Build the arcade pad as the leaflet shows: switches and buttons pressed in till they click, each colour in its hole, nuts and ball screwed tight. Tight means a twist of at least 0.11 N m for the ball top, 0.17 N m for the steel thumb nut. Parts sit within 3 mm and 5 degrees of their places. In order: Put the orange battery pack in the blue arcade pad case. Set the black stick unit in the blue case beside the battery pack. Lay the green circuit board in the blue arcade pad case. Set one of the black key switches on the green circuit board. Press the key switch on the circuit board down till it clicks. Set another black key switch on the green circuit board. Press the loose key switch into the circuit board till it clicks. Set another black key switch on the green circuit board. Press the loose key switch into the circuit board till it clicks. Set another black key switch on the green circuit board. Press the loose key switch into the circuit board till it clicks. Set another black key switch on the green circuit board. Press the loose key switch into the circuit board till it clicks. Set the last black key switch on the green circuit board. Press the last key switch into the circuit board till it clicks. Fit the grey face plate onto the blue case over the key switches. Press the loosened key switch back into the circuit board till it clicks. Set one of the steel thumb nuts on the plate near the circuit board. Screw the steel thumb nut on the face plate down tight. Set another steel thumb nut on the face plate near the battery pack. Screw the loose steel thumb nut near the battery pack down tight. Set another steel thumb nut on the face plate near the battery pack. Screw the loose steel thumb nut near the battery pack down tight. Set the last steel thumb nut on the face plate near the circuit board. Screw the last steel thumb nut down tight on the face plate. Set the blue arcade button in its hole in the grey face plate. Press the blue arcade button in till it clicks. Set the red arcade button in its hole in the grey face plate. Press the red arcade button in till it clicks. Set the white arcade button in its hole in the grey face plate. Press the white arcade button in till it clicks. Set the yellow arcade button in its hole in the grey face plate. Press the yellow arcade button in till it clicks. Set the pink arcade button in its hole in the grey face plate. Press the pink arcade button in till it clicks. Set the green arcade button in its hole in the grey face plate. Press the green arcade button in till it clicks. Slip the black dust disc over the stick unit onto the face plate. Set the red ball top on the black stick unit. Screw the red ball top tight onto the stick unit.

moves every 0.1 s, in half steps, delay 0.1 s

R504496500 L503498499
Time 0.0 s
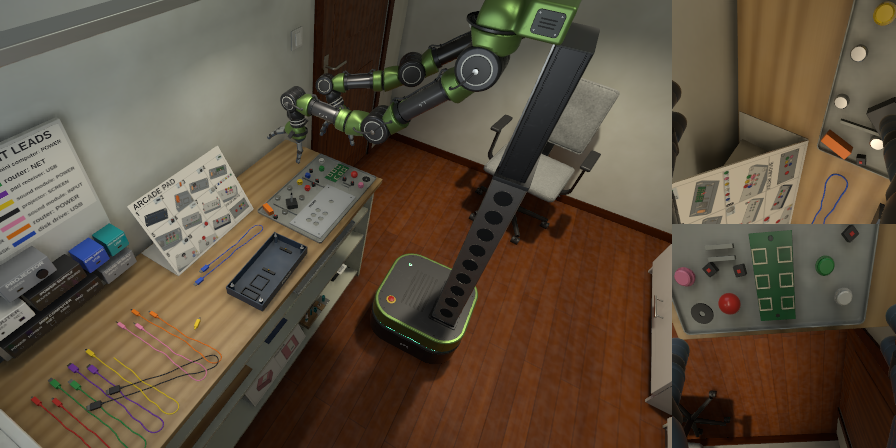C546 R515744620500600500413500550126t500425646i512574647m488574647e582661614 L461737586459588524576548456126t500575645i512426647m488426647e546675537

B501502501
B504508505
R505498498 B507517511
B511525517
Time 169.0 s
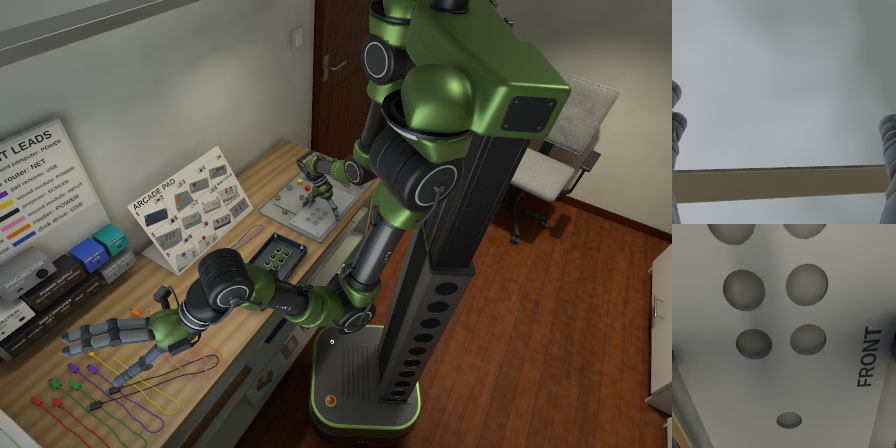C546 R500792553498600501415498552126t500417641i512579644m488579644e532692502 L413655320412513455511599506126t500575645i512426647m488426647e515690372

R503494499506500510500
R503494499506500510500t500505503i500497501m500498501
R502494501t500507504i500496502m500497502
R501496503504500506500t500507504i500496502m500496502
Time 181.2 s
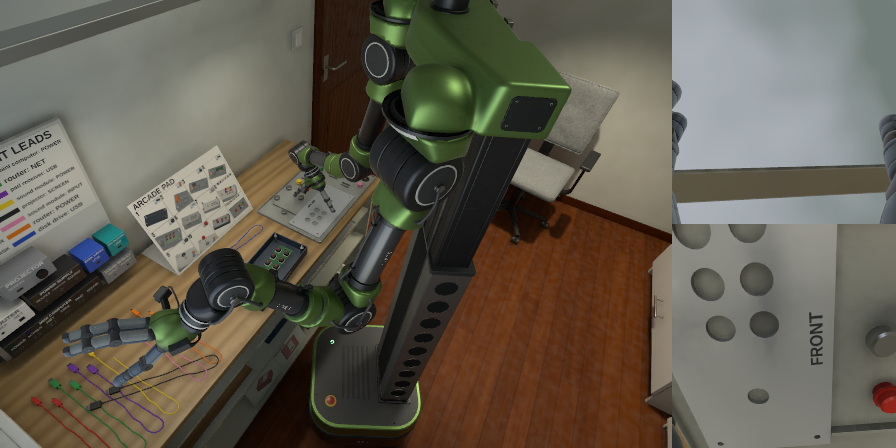C546 R493784557499600501415499552126t500406635i512591638m488591638e528692506 L413655320412513455511599506126t500575645i512426647m488426647e515690372

hold
Rm500501500
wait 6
R503480499505500504500
R503460499509500509500
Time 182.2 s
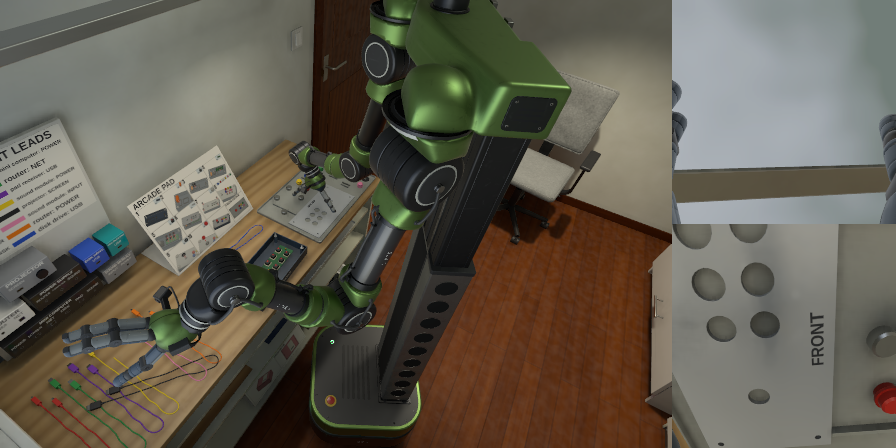C546 R493784557499600501415499552126t500405634i512594635m488595636e529692506 L413655320412513455511599506126t500575645i512426647m488426647e515690372

R504434497517500515500
R504414495523500517500
R505402494525500521500
R504400495525500521500
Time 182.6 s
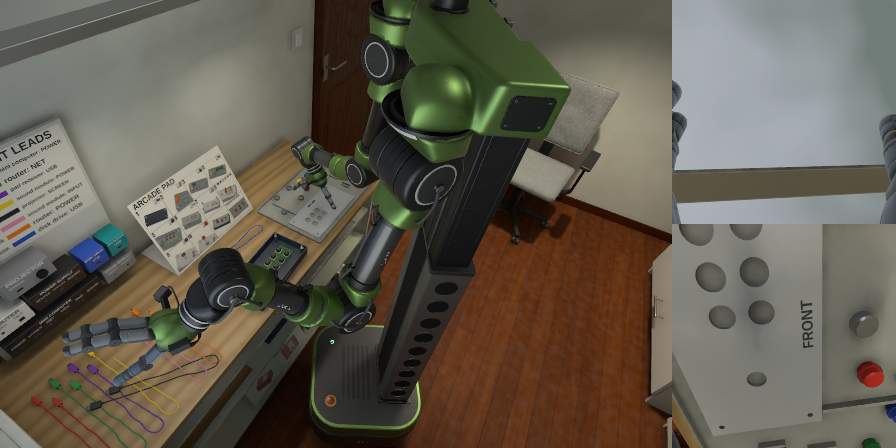C546 R493776557493599508415490552126t500405634i512594635m488595636e535693499 L413654320412513455511599506126t500575645i512426647m488426647e515690372

R506414496522500519500
R504432497517500515500
R503456499511500510500
R502476501506500505500
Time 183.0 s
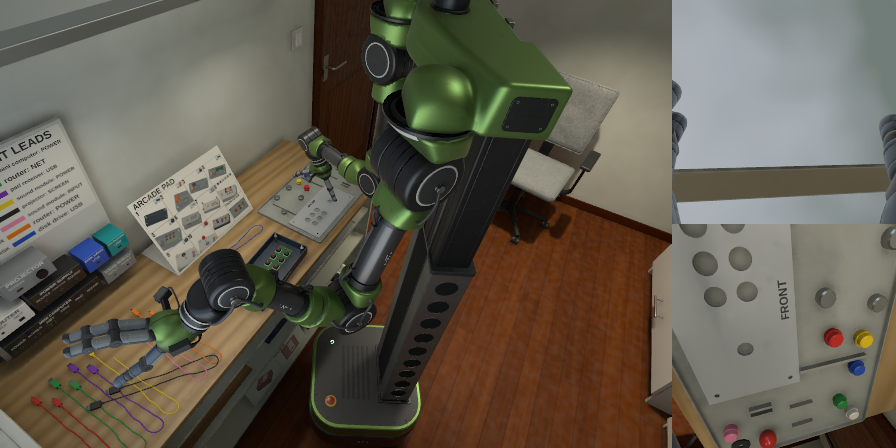C546 R493762557482596520417474549126t500405634i512594635m488595636e543693489 L413655320412513455511599506126t500575645i512426647m488426647e515690372

hold
R502498501
hold
hold
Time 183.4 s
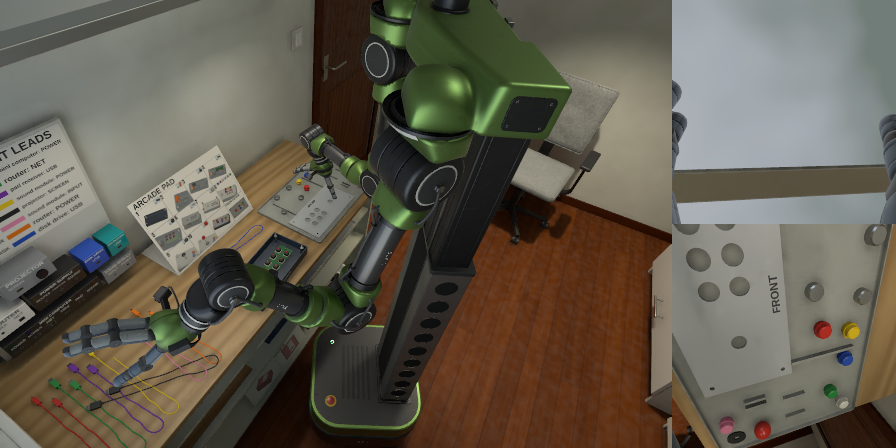C546 R493759557480595523417471549126t500405634i512594635m488595636e544693487 L413655320412513455511599506126t500575645i512426647m488426647e515690372

hold
B500499499
B498493492
B495482478
B491469462
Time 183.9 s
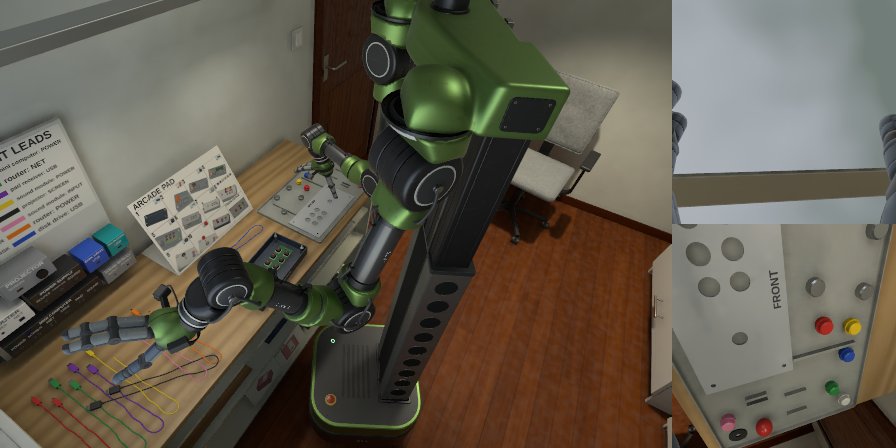C546 R495759559481595524418471550126t500405634i512594635m488595636e545693488 L411655323411513456512599506126t500575645i512426647m488426647e515690374

B487458448
B483450437
B481444430
B481442427
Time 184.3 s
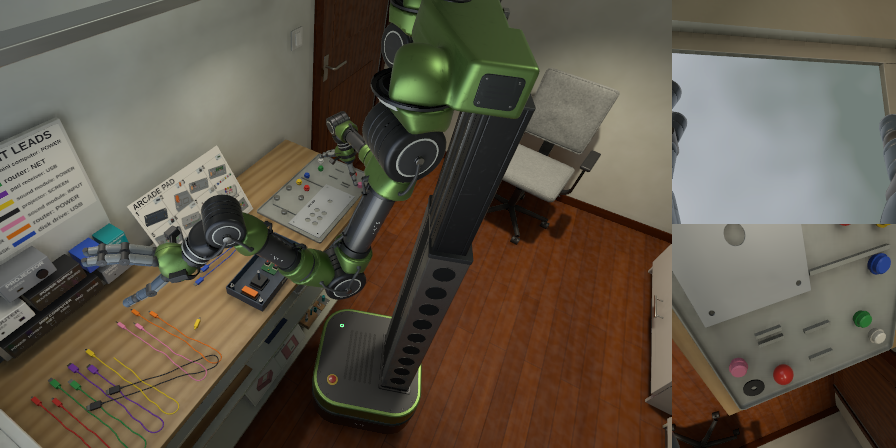C546 R522759586485595526427471562126t500405634i512594635m488595636e558693505 L402655367405513471512599503126t500575645i512426647m488426647e512690396

B481443428
B482448433
B485455443
B489465455
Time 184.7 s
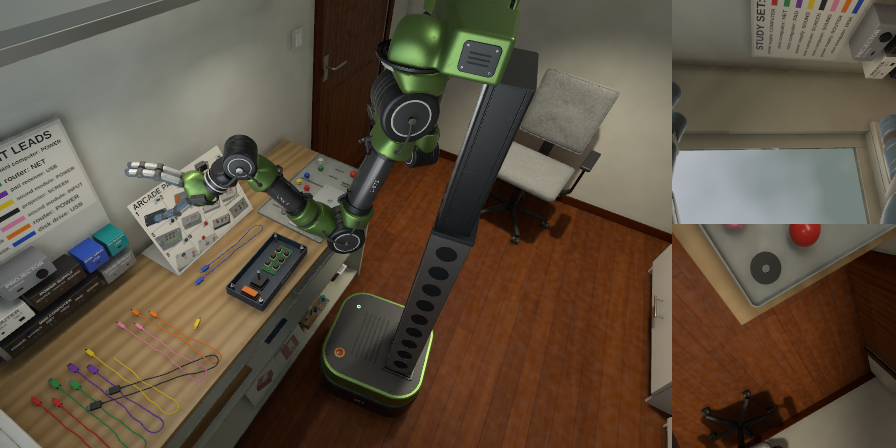C546 R563759613490595528441471576126t500405634i512594635m488595636e582693526 L401654423401512490512599501126t500575645i512426647m488426647e514690429

B493477470
B497489486
hold
hold
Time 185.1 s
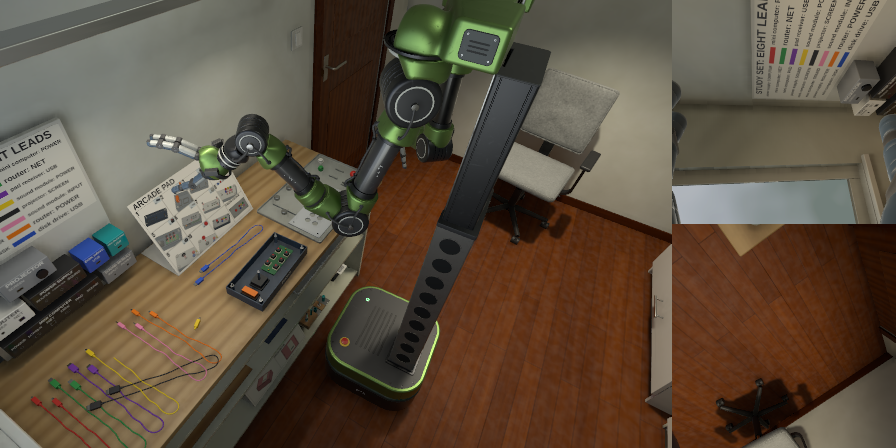C546 R579759621492595529447471580126t500405634i512594635m488595636e594693534 L403654443401512498512599500126t500575645i512426647m488426647e517690444

hold
hold
hold
hold
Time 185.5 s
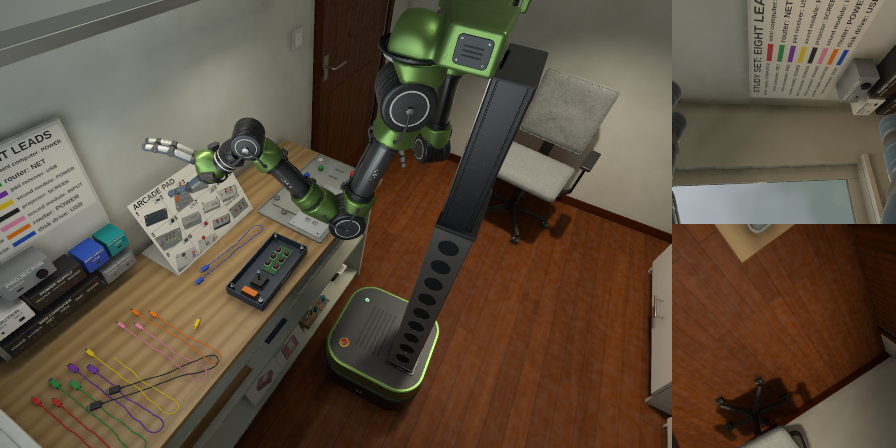C546 R577759619492595529447471580126t500405634i512594635m488595636e593693534 L401655441401513498513599500126t500575645i512426647m488426647e517690444

hold
hold
hold
hold
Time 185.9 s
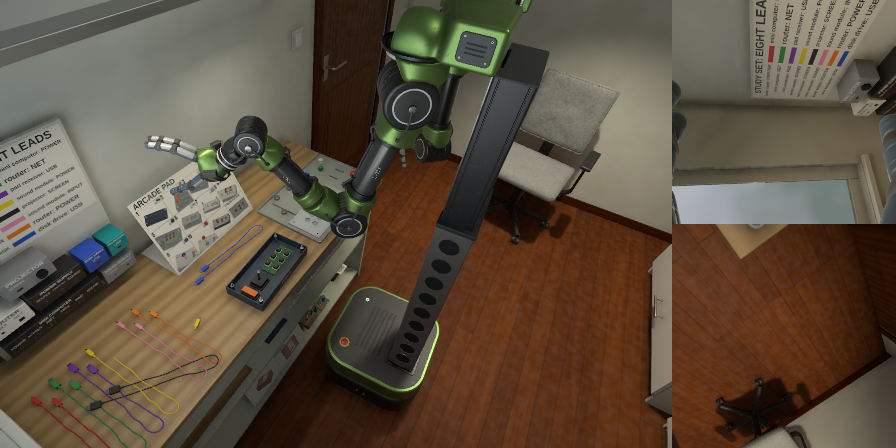C546 R578759620492595529447471580126t500405634i512594635m488595636e593693534 L402654442401513498513599500126t500575645i512426647m488426647e517690444

hold
hold
hold
R503504499 L503502499
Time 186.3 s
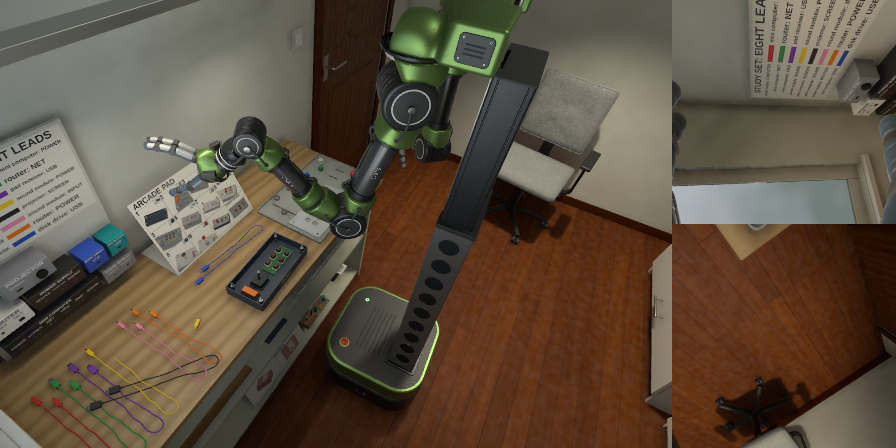C546 R578759620492595529447471580126t500405634i512594635m488595636e593693534 L402655441401513498513599500126t500575645i512426647m488426647e517690444

R501516498e500516500 L503514499e500516500
R501534498e499534502 L501534498e500534500
R500552500e499550502 L503552499e502550501
R502562501e499556502 L503562499e506558501
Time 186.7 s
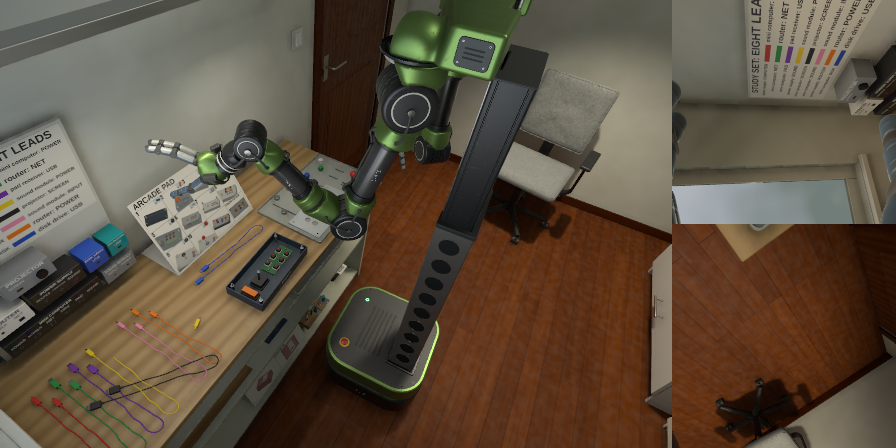C546 R578761620492595529447471580126t500405634i512594635m488595636e593694534 L402657441401513498513599500126t500575645i512426647m488426647e517692444

R502564501e499558502 L503564499e506558501
R503556499e500558500 L503556499e500558500
R503540499e501552498 L503540499e491550500
L503520499
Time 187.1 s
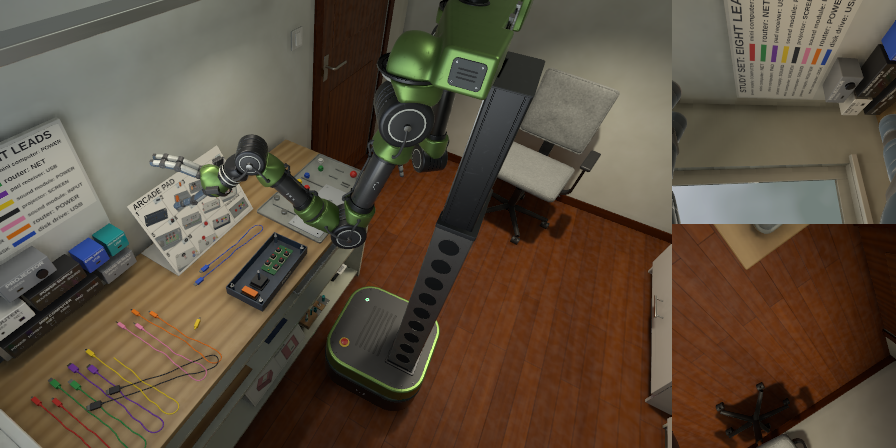C546 R578772620492595529447471580126t500405634i512594635m488595636e593703534 L402668441401513498513599500126t500575645i512426647m488426647e518701444

hold
hold
hold
Rt500501500i500494504m500495503
Rt500514509i500483510m500485509
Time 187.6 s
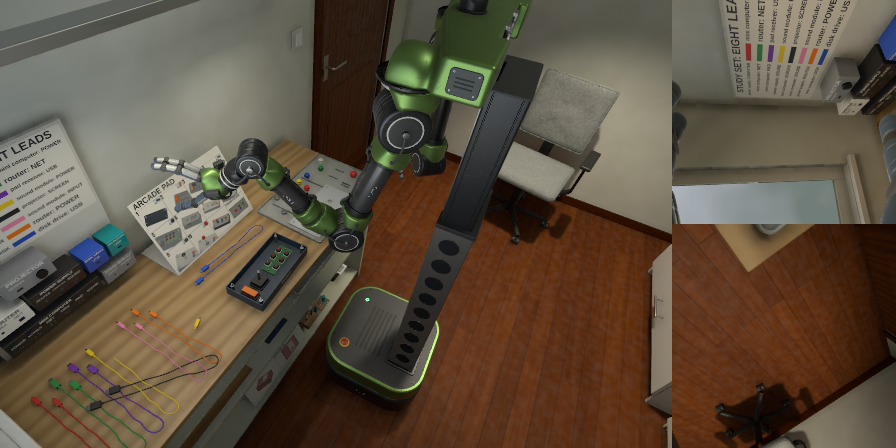C546 R578774620492595529447471580126t500405634i512594635m488595636e593707534 L402669441401513498513599500126t500575645i512426647m488426647e517705444

Rt500512507i500482510m500483510
Rt500516509i500485508m500484508
Rt500512505
Rt500511504
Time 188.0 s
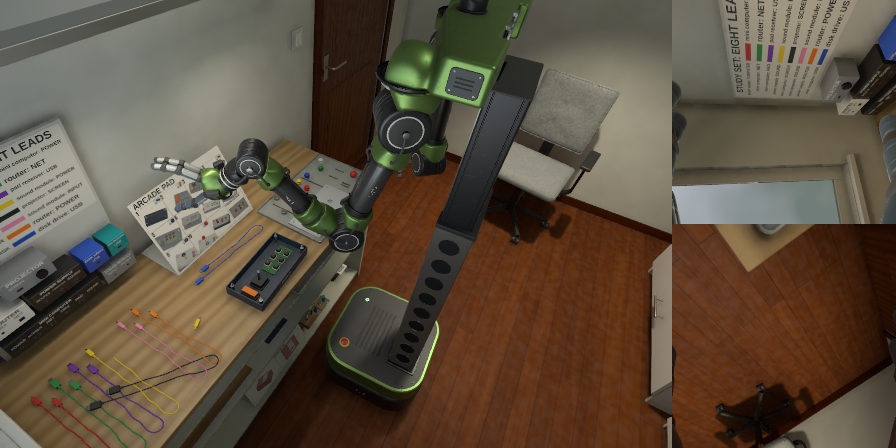C546 R578774620492595529447471580126t500420643i512576646m488577646e593707534 L402669441401513498513599500126t500575645i512426647m488426647e517705444

Rt500509502
Rt500509502
Rt500510501
Rt500510501
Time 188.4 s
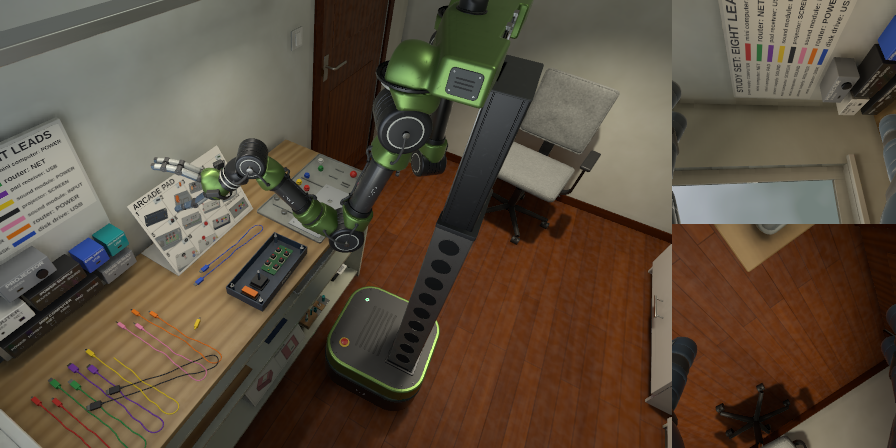C546 R578774620492595529447471580125t500432646i512574647m488574647e593707534 L402669441401513498513599500126t500575645i512426647m488426647e517705444

Rt500510500
Rt500510499
Rt500510499
Rt500508499
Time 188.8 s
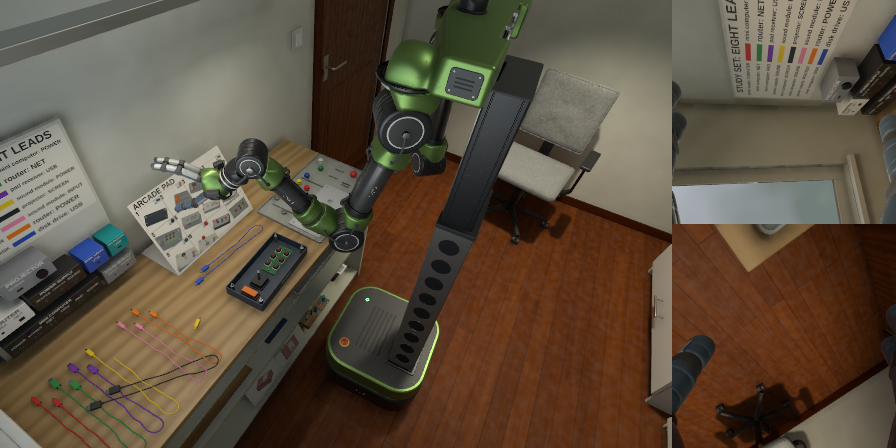C546 R578774620492595529447471580112t500445646i512574647m488574647e593707534 L402669441401513498513599500126t500575645i512426647m488426647e517705444

Lt500497499
Lt500494501
Lt500493501
Lt500489501
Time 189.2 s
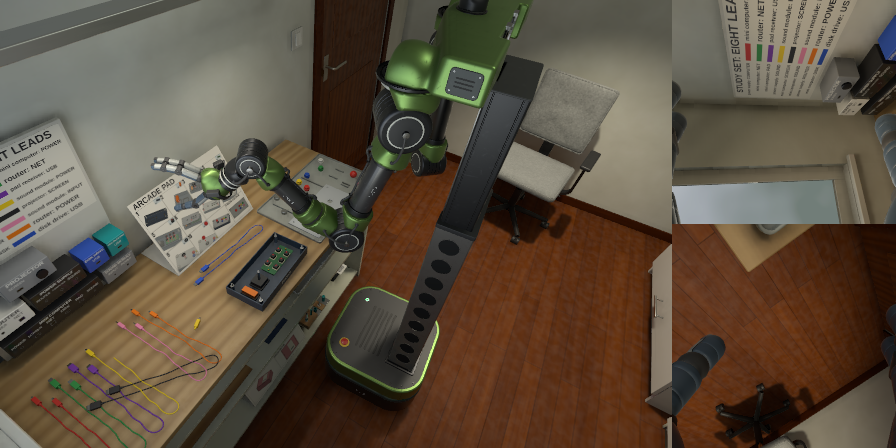C546 R578774620492595529447471580106t500451646i512574647m488574647e593707534 L402669441401513498513599500126t500571646i512426647m488426647e517705444

Lt500490501
Lt500490500
Lt500489499
Lt500490499
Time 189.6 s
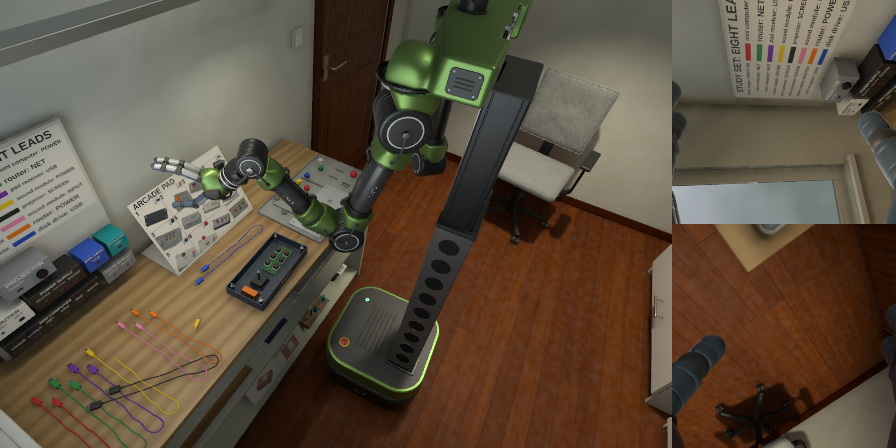C546 R578774620492595529447471580106t500451646i512574647m488574647e593707534 L402669441401513498513599500116t500559647i512426647m488426647e517705444

Lt500492499
hold
hold
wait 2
R482500505502506505500 L497510516507500499500
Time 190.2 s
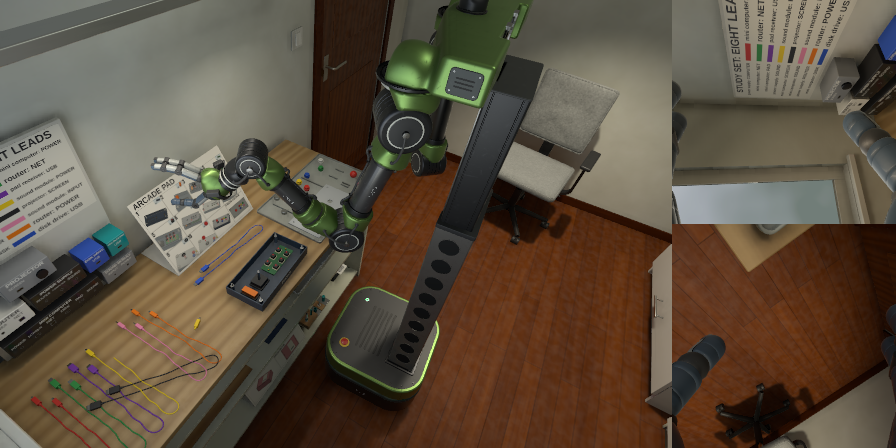C546 R578774620492595529447471580106t500451646i512574647m488574647e593707534 L402669441401513498513599500106t500549646i512426647m488426647e517705444

R459502512505516509500 L492524536513502495500
R423504517508528517500 L487546565525504490500
R396504519507538523500 L484562585534504485500
R372504513502548528500 L486576604540504481500
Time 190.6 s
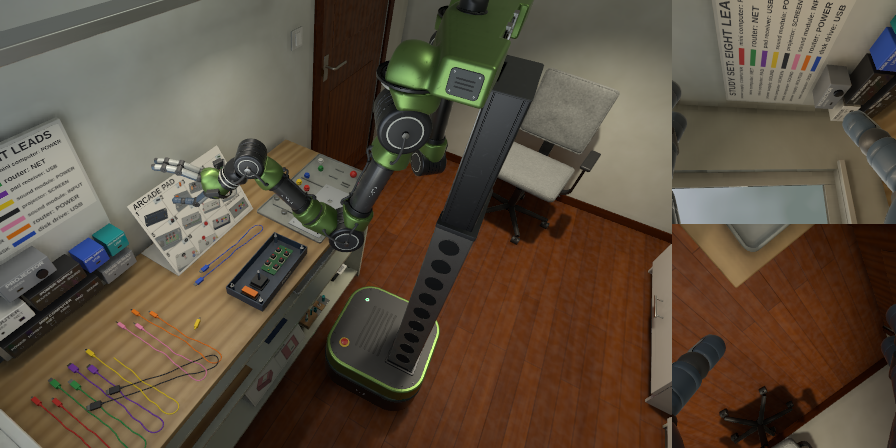C546 R572774621491594532453468582106t500451646i512574647m488574647e593708536 L401672446401515499515599506106t500549646i512426647m488426647e517705445

R360502502496554531500 L490584615544502477500
R353502483486558529500 L499590619544502472500
R352498467480560528500 L505594620543502470500
R357496448471560524500 L515596618541500469500
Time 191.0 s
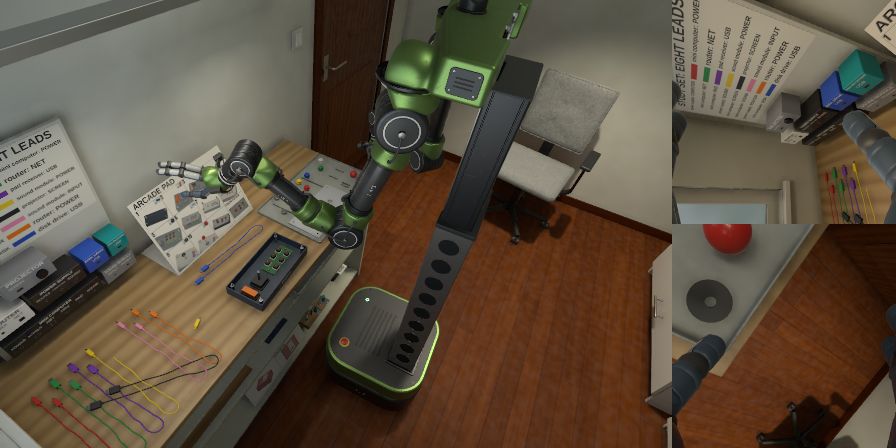C546 R551775622486593535483463591106t500451646i512574647m488574647e592708541 L398686463403525505526593528106t500549646i512426647m488426647e518705447

R363494433464558520500 L520596616540500466500
R371490417457554517500 L530596614537498464500
R378486407452550513500 L537596613536498462500
R388482396450546507500 L545596610532496460500
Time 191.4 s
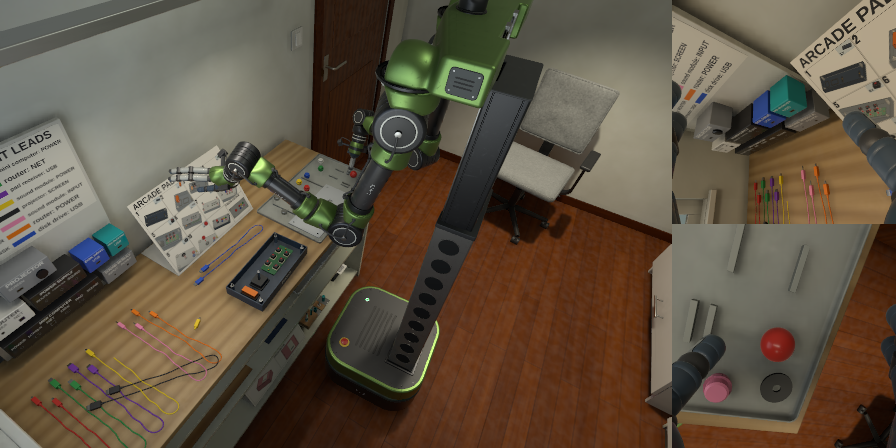C546 R529774613486596523516479596106t500451646i512574647m488574647e589708546 L401701482409540511541578547106t500549646i512426647m488426647e519705450

R395478390447542504500 L553596607530496459500
R406474385445538498500 L561596604528494456500
R416476387444534496500 L567594601526494455500
R438502411456524495500 L574592595524492454500
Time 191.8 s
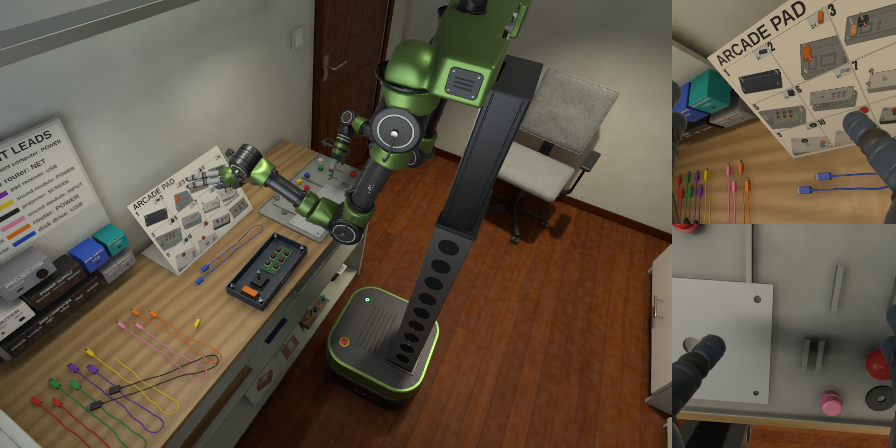C546 R512772596487599500540505592106t500451646i512574647m488574647e585707549 L408717500419557517554559560106t500549646i512426647m488426647e520705452

R462534440470516497500 L581590591522492453500
R481556469485508499500 L587590588519492451500
R493562486 L593588584517492450500
R501544494 L599584580514492451500
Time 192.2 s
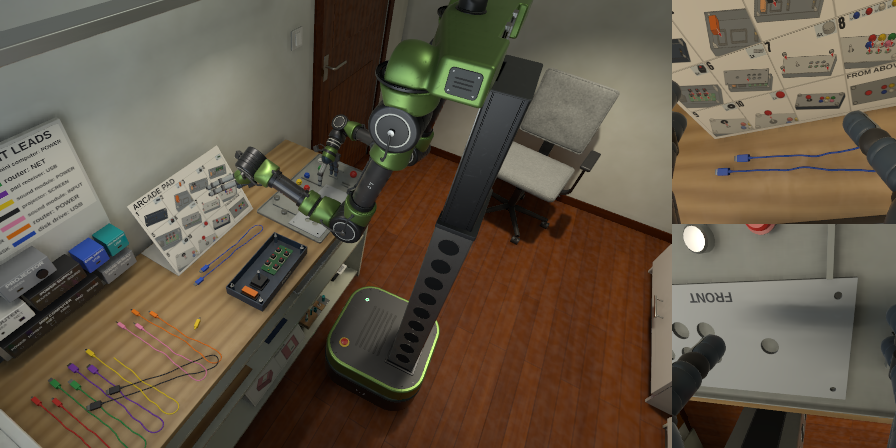C546 R504775584489598482550521584106t500451646i512574647m488574647e582707551 L420732515435573522563536569106t500549646i512426647m488426647e521705454

R501524498 L605582576512490451500
L611580570509490449500
L615576566507490448500
L619572561503490446500
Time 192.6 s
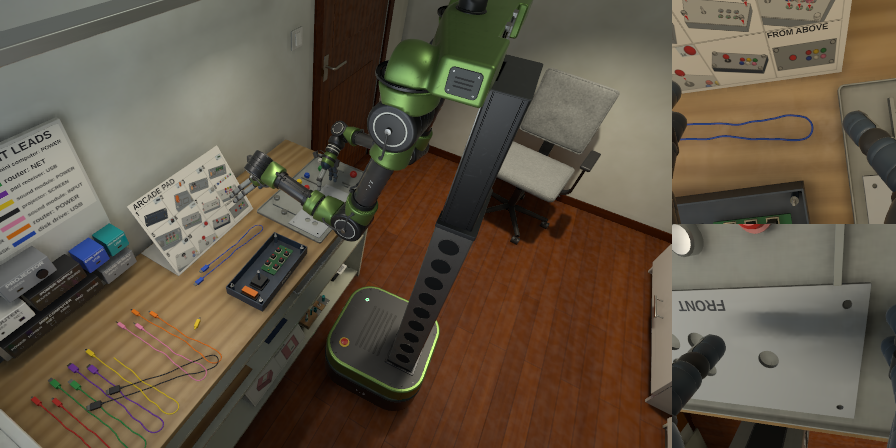C546 R504780583488597481550522584106t500451646i512574647m488574647e581707552 L436746528455586524566513574106t500549646i512426647m488426647e523706456

L624570556502488445500
L626566551499488446500
L631564546497488445500
L631560540494488446500
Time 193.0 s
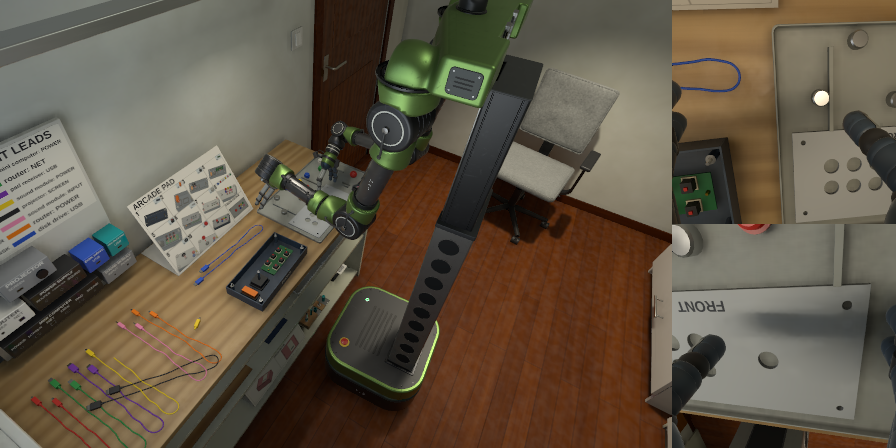C546 R504781583488598481550522584106t500451646i512574647m488574647e581707552 L456758538480595523561494579106t500549646i512426647m488426647e524706457

L628560534494488448500
L600568523495492460500
L566578514497494474500
L535578506
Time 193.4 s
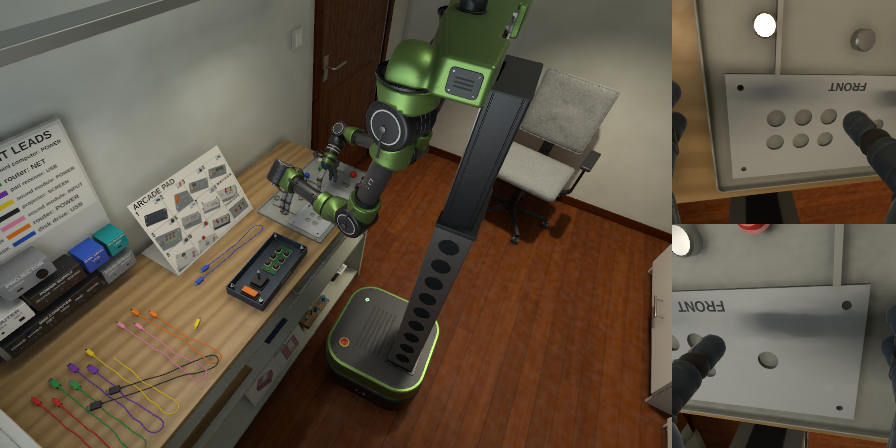C546 R504781583488598481550522584106t500451646i512574647m488574647e581707552 L476768544506598519553480583106t500549646i512426647m488426647e526706459

L515570501501498494500
L505546498
hold
L501508498
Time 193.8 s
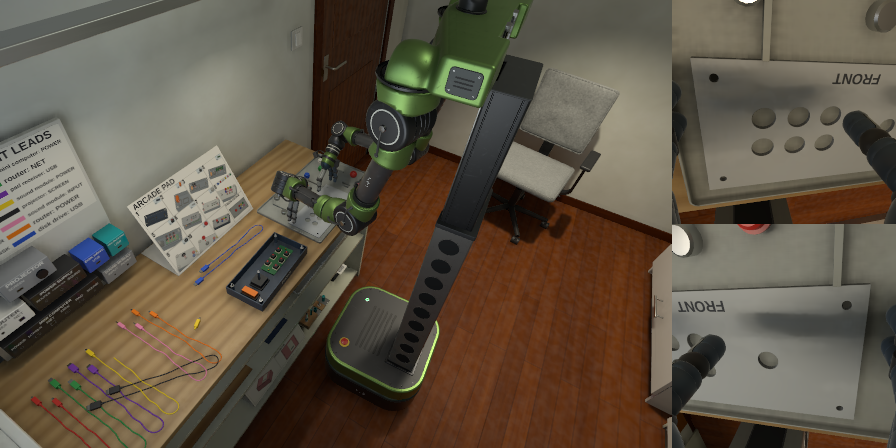C546 R504781583488597481550522584106t500451646i512574647m488574647e581707552 L481779545512597519550478584106t500549646i512426647m488426647e524705461

hold
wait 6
L499498497
hold
hold
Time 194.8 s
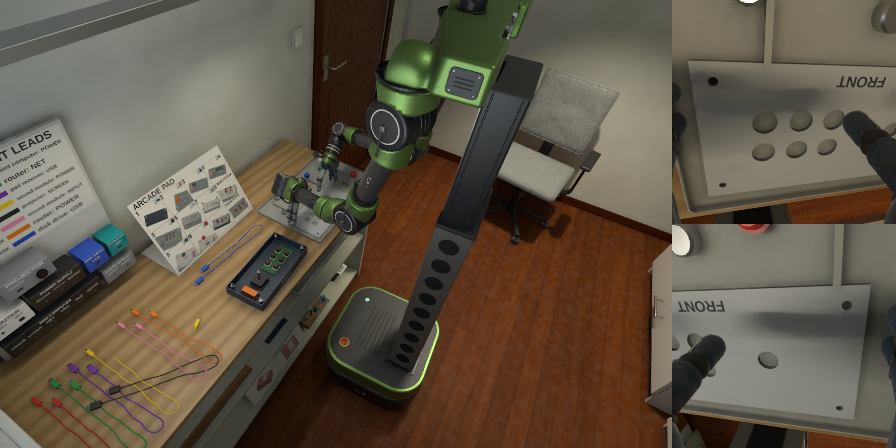C546 R504781583488597481550522584106t500451646i512574647m488574647e581707552 L480781544512597519550477584106t500549646i512426647m488426647e524705461

hold
R500508496 L503508499
R499516493 L502516501
R498524490 L502524501
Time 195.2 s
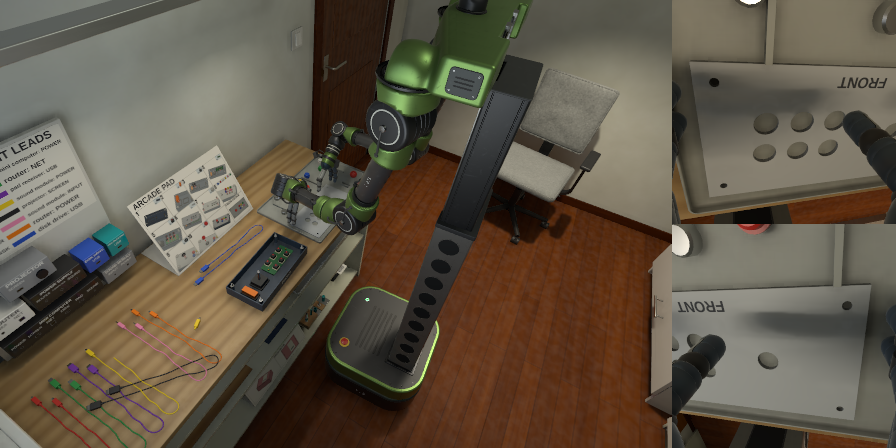C546 R503781583488597481550522584106t500451646i512574647m488574647e581707552 L480781544512597519550477584106t500549646i512426647m488426647e524705461

R499526493 L502524501
R498524495 L503524499
R500520496 L503520499
R500514496 L503516499
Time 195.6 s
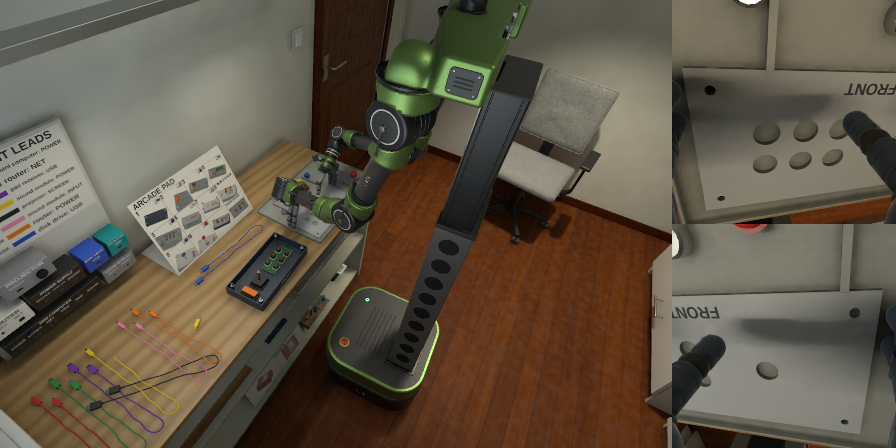C546 R503785582488597481550522584106t500451646i512574647m488574647e580707553 L480785545512597519550477584106t500549646i512426647m488426647e523705462

R500512496 L503512499
R500508496500500500500 L502508501
R499506497 L502504501
Ri500499499 L502504501
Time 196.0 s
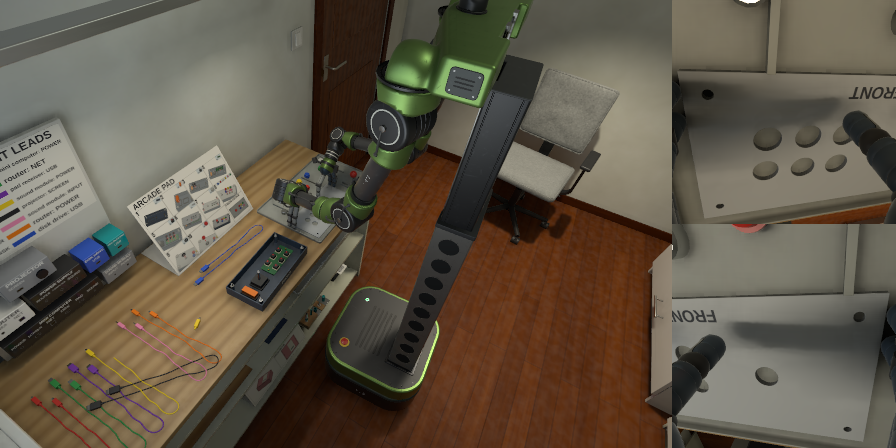C546 R503787582488598481550522584106t500451646i512575647m488574646e579706553 L481787545511597519550478584107t500549646i512426646m488426646e522704463

Lm500501501
R501504498 Li500502501m500502501
Ri500498500m500498501 Lm500503501
Ri500499501 Li500503501m500504501
Ri500498502m500497501 Li500504501
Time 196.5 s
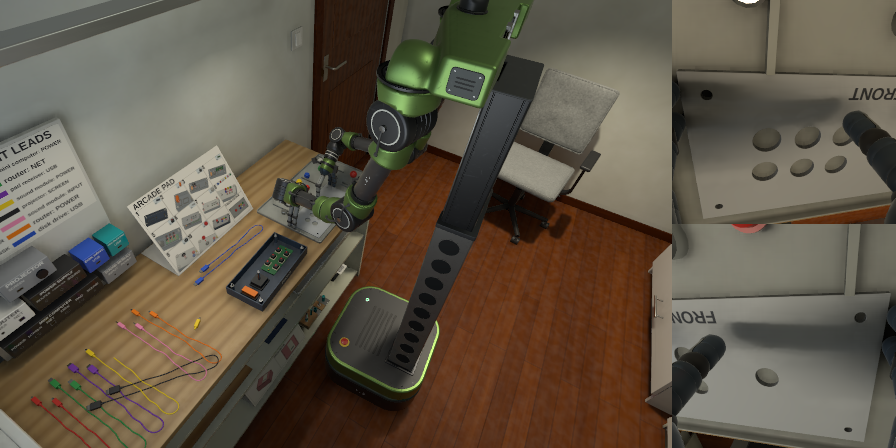C546 R503787582489598482551521584106t500451646i512574646m488575646e579706553 L481787545511598519550478584107t500549646i512425646m488425646e522704463

Ri500494504m500496502
R501502498496500503500m500495502 L503502499504502497500
R500502496494500504500i500495503 L504500502506502496500
R500500496490500506500 L505498503509502495500
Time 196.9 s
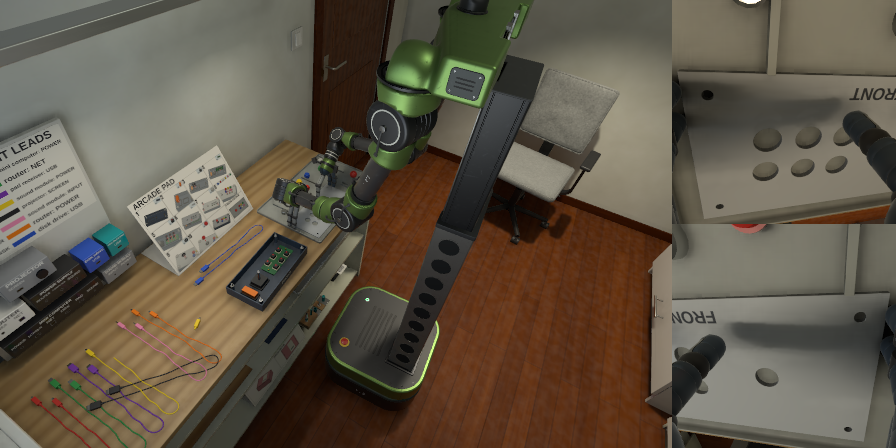C546 R503787582489598482551521584105t500451646i512573647m488574647e579706553 L481787545511598519550478584106t500549646i512426646m488426646e522704463

R500498496488498507500i500496502 L505496504512500494500
R500496496484498510500i500498500m500497501 L504494502515500492500i500501501m500502501
R500494496481498511500i500503498m500496501 L502492501516500490500i500503502m500504502
R500492496479500512500i500506496 L502490501519500489500i500506504m500507504
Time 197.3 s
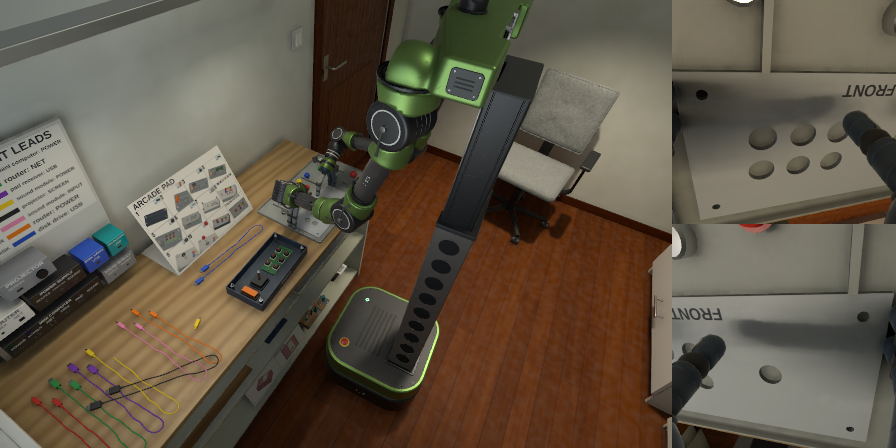C546 R503786581486596478550526583108t500451646i512576646m488575646e579706554 L481786545514596523550473583109t500549646i512423645m488423645e522704463

R501492498480500510500i500505496m500493502 L502490501519500489500i500509505m500511505
R501494498485500508500i500502498m500489504 Li500513505m500515506
Ri500496501m500484505 Li500512505m500517506
Ri500494503m500482506 L504500502i500511504m500515505
